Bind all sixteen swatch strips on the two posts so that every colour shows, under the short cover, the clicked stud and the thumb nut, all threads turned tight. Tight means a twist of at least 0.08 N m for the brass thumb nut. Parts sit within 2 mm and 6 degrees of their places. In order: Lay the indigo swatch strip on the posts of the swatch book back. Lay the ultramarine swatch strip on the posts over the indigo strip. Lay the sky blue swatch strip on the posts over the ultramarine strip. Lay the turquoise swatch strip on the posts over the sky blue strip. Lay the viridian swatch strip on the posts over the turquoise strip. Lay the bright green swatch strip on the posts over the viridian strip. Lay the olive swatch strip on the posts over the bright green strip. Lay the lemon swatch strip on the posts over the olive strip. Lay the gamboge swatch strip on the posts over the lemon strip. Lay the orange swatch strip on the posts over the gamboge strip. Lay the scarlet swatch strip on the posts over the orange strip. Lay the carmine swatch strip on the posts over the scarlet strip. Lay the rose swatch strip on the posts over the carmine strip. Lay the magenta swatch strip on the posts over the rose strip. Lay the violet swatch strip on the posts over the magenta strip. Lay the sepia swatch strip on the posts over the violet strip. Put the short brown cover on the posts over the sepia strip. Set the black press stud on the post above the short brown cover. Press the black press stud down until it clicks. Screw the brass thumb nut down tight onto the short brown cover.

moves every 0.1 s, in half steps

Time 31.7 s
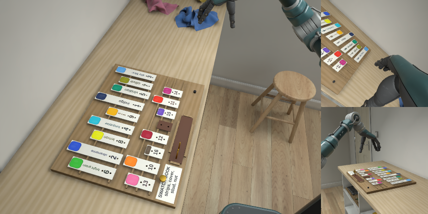C549 R559624464499600500401499516096t515488623i521606624m504606625r487607622l472604602e649625466

R500498497
B504498500
B515491500
B529483500
B540476500
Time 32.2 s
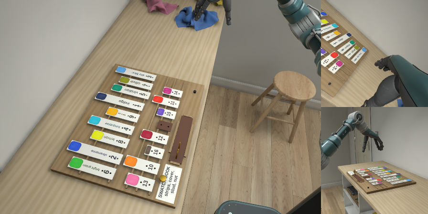C549 R554623469499600500401499516096t515488623i521606624m504606625r487607622l472604602e644625470

B546473500
R496500498 B544473499
B536478499
B523486499
hold
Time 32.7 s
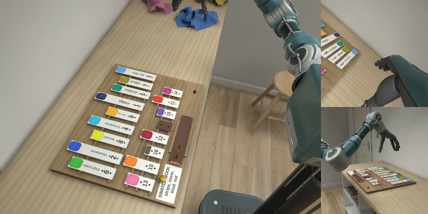C549 R536624484500600499401500516096t515488623i521606624m504606625r487607622l472604602e627625485

hold
hold
hold
hold
hold
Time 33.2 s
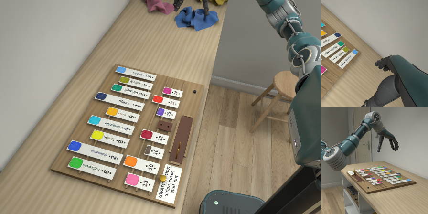C549 R538624483499600500401500517096t515488623i521606624m504606625r487607622l472604602e627625485

hold
hold
hold
hold
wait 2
Ri501500500r500487501l500497502
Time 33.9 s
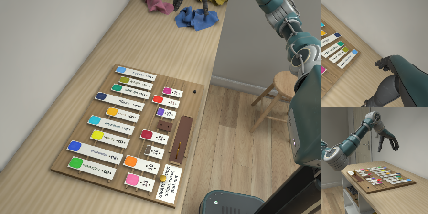C549 R537624483499600500401499517096t515488623i521606624m504606625r487607622l472604602e627625485

Ri502500500m501500500r500460494l502476507
Ri502500500m502500500r502439468l506444494
Rm502500500r503450451l507439465
Rr502476457l504463454
Rr501495479l501491465
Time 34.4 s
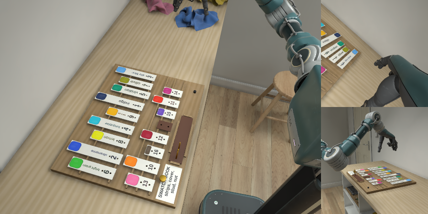C549 R537624483499600500401499517096t515488623i523606624m506606625r490540573l478537568e627625485

Rl500501488
Rt500501500i500497501m500499500r500501494l501501495
R496502493t500506501i500490501m500493500r500501495
R493508485500498500500t500511501i500486501m500488500
R484518474500488500500t500515501i501488500m500488500
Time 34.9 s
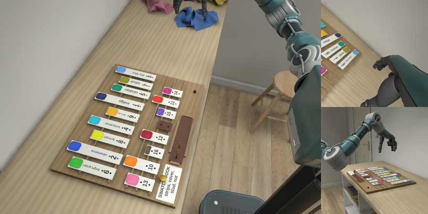C549 R536625482499600500401500515084t515496624i523593626m506597625r490540567l479539560e627625485

R475530463500474500500t500513500i501489500m500488500
R463544448500462500500t500512500i500489500m500488500
R451558434498456501500t500513500i500489500m500488500
R442566426498454501500t500511500i500495500m500488500
R440572420500452500500t500504500i500495500m500495500
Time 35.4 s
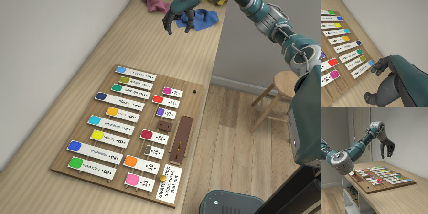C549 R524639467500600499402500480049t515516624i524579626m506579625r490540566l479539560e618632484

R441572419501452502500t500503500i500496500m500495500
R441574419500452503500t500501500i500498500m500499500
R441574419498452501500t501512498i499494499m500493498r500500498l500500498
R441574419500452500500t500502500i500499500m500499500r500500499l500500499
R441574419500452500500t500499500l500500501
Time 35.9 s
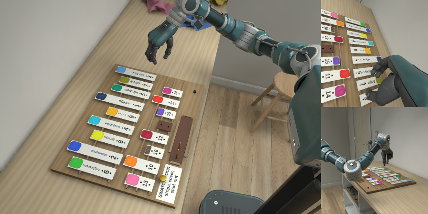C549 R510656449500600499417500445036t516523624i523573625m506573624r490540565l479539558e599648476

R441574419498452501500r500500501l500500501
R441574419500452503500i500501500
R441572419501454502500
R444568425501454502500
R449566431500452500500
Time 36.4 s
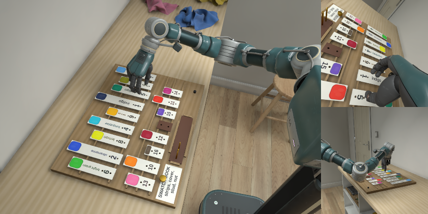C549 R494675429500600499447500415043t515518624i524575625m506575625r490540566l479539560e579657463

R461560446498454501500
R477552462500460503500
R490538482500474503500
R499524493501486502500
R502512499
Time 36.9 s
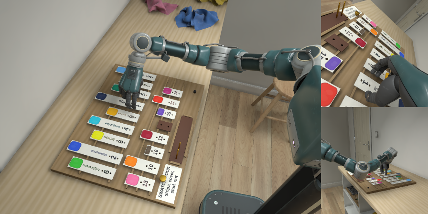C549 R488688421500600499474499403043t515518624i524575625m506575625r490540566l479539560e570658454

hold
hold
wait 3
R505496496
hold
hold
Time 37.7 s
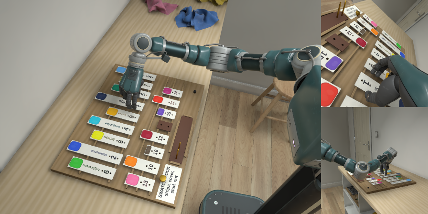C549 R488688421499600499474499403043t515518624i524575625m506575625r490540566l479539560e570659454

hold
R499514498
R496528501
R497530500
R499518498501500502500
hold
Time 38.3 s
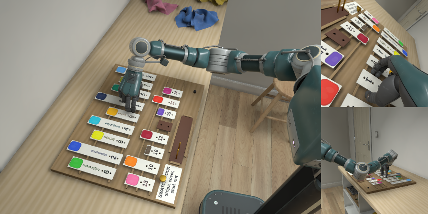C549 R487693422499600499474499403043t515518624i524575625m506575625r490540566l479539560e570660453

R503500497
hold
hold
R502500499
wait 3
R503502497
hold
hold
Rt500503500i500497500m500497500
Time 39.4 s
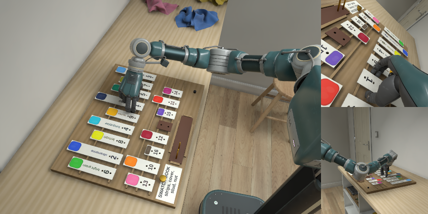C549 R487693422499600500474499403043t515518624i523575625m506575625r490540566l479539560e570660453

Rt500505500i500495500m500495500
hold
Rt500499500i500495500m501500500
Rt500502500i500499500m500498500
Rt501509499i500496499m500495499r500500498l500500499
Rt501517497i499493499m500492498r500500497l501500497
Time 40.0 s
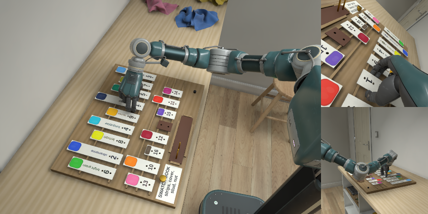C549 R487693422499600500474499403037t515520624i524571625m506571626r490540565l479539559e570660453

Rt501519496i499492498m500492497
Rt501519496i499491498m500491497r500500497l501501497
R500494497500502500500r500500497
R502480496500504500500l500500498
R506458492501516502500r500500497l500500498
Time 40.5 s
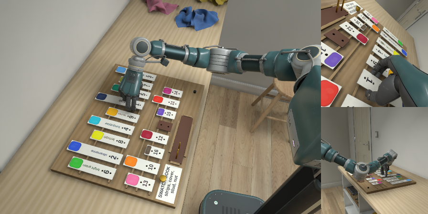C549 R487692422499600500473500404035t515521624i524571625m507571625r490540561l479540555e570660453

R514444483501530502500
R534448462501546502500r500501497l500501498
R550460438501556502500
R560472425501560502500
R562478421501560502500t502519496r500501498l500501498
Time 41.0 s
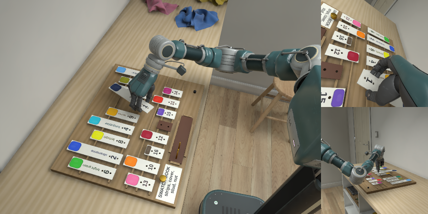C549 R496681411498600502438500422035t515521624i524571625m507571625r490541558l479541553e580663459

R563480420500560500500
R565480421500562500500
R565480421500562500500r499502499
R563482420501562502500
R563482420501560502500
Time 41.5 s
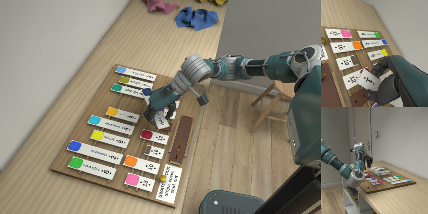C549 R513676390498600504405499470035t515521624i524571625m507571625r490543556l478542551e581670454

R560482422501558502500
R551484435500550500500
R541490449502540499500e454500447
R534494457502532499500e440448490
R533498458502530499500e417386524
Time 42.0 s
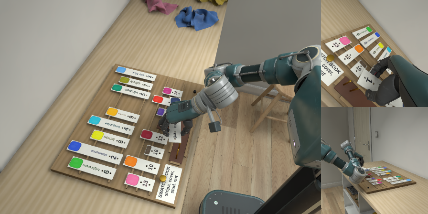C549 R524674375499600504400498507035t515521624i524571625m507571625r490543556l478542551e569670440

R532508461502534499500e408354523
R529518469502534499500e422364502
R518520480502524499500e452410495
R508516491e482458500
Re498488504
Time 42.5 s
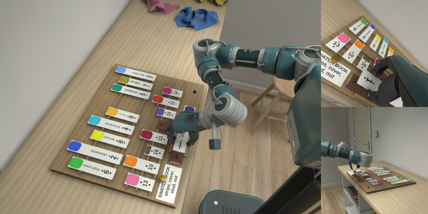C549 R529677370500600505404498527035t515521624i524571625m507571625r490543556l478542551e553644442

R502502499500500500500
R502500499
hold
hold
R499502498499500498500e501492507
R497506500e499484508
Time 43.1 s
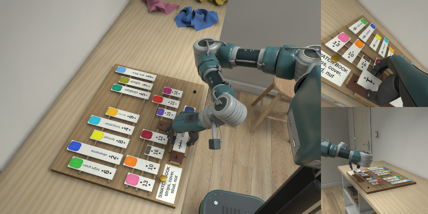C549 R529678370500600505404498527035t515521624i524571625m507571625r490543556l478542551e553644443

R497506500e498482507
R500506497e497484505
R502508496e498486504
R503510497e498486504
R502510499e499488506
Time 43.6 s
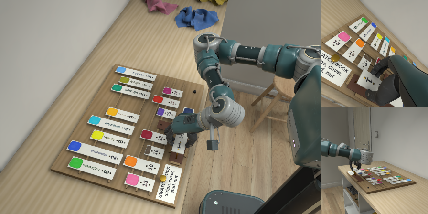C549 R528680370500600505404499527035t515521624i524571625m507571625r490543556l478542551e552640444

R503510497e501496504
R503512497e501496502
R503512497e500494503
R500512497
R502512499
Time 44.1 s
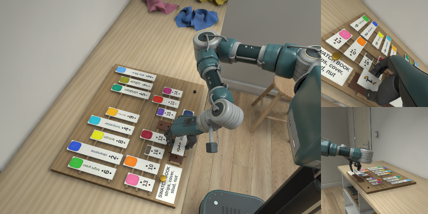C549 R528683370500600505404499527035t515521624i524571625m507571625r490543556l478542551e552639444

R502512499
R502510499
R502510496
R502512496
R503512497
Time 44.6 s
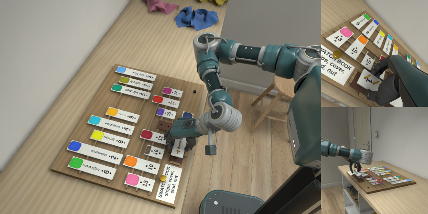C549 R528686370500600505404499527035t515521624i524571625m507571625r490543556l478542551e552640444

R502512499
R502512499
R502512499
R503510497
R503510497
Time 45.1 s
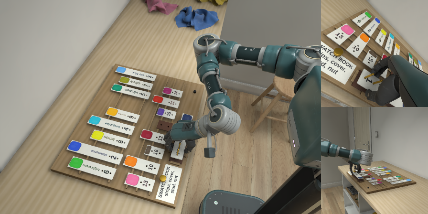C549 R528689370500600505404499527035t515521624i524571625m507571625r490543556l478542551e553642444

R502512496
R502510499
hold
R502500499
hold
hold
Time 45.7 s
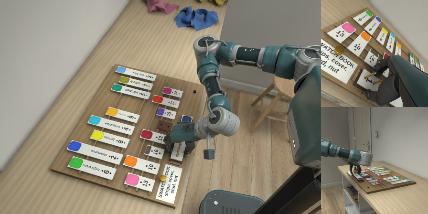C549 R529691370500600505404499527035t515521624i524571625m507571625r490543556l478542551e554643444

R500500497t501511498i500495499m499495499
R500502497t500501500i500499500m500499500
Rt500499500i500501500m500501500
R503502497t500499500i500502500m500501500
Rt500499500i500502500m500502500
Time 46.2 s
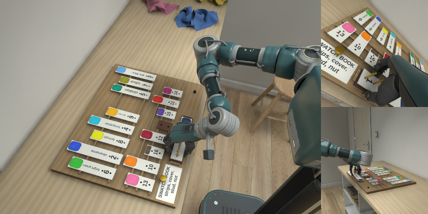C549 R528692370500600505404499527039t515519625i524573625m507573626r490543556l478542551e554643444

R503496497t500498500i500503500m500503500
R503488497
R503476497500496500500r500498502l500499502
R502458499500484500500r500499504l500499503
R499440498500470500500t500501500r500497504l501497504e504450530
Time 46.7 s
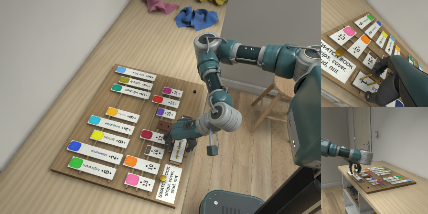C549 R529686370500600505402499520044t515517625i524575625m507576626r490542559l478540553e553641445

R489424496499456498500r500499506l501499505
R474420493499444498500r500499503
R444446492497440500500r500500502l500500503
R417482487497438500500r500500502
R402510485497438500500l500500502
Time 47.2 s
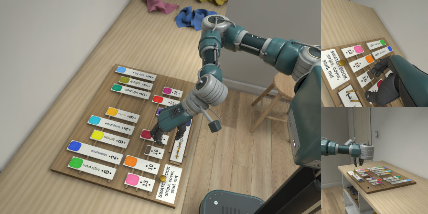C549 R516673369499600503404500471043t515518625i524575625m507576626r490540564l478539558e558629455

R399522484497438500500r500500502e505498506
R401528486497440500500r500500502l501500501e494498492
R402528487497440500500
R403528486497440500500
R403528486497440500500
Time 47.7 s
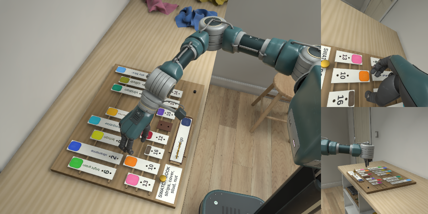C549 R490679366499600501433501426043t515518625i524575625m507576626r490540566l479539560e555628452

R402530485498438501500
R406532486498440501500
R430536487498448501500
R457538491498458501500
R481530495498474501500
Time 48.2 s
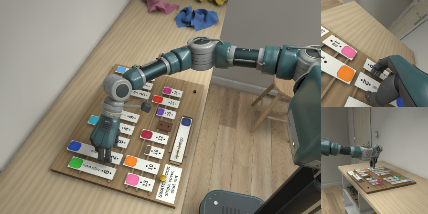C549 R472688363500600500472500404043t515518625i524575625m507576626r490540566l479539560e545636432

R496520498
R502510499501498502500
hold
hold
R503498497
hold
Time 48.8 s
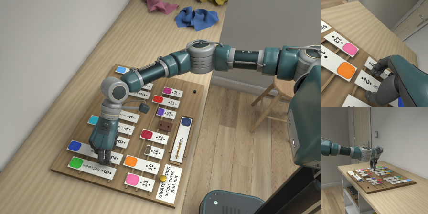C549 R471690363499600500474499404043t515518625i524575625m507576626r490540566l479539560e545638430

hold
R502508499
R502516499
R503520497
R503514497
